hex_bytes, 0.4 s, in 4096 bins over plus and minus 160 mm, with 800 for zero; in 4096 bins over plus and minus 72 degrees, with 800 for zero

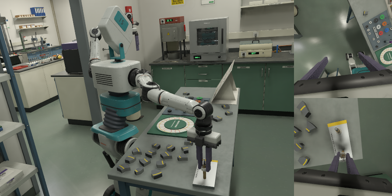R 182 624 854, 0 100 0, 77 0 -64, 25. L -152 242 2000, 0 100 0, 74 0 -67, 128. Base. Camera 1519, -3 32 95, 100 10 0

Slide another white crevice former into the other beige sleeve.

8038039E5800800800D9D800800800800800800000800800800
